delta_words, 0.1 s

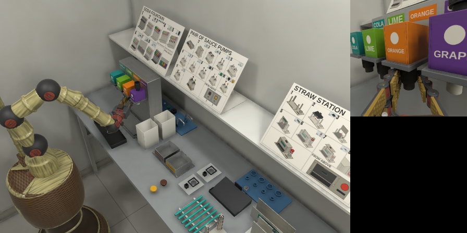R -307 1169 1536, 26 3 97, 97 -1 -26, 33. Base. Camera 1398, -1 65 76, 100 2 0

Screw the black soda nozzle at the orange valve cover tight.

R up 1 near 2 tipaway 0 open 11 B500500500
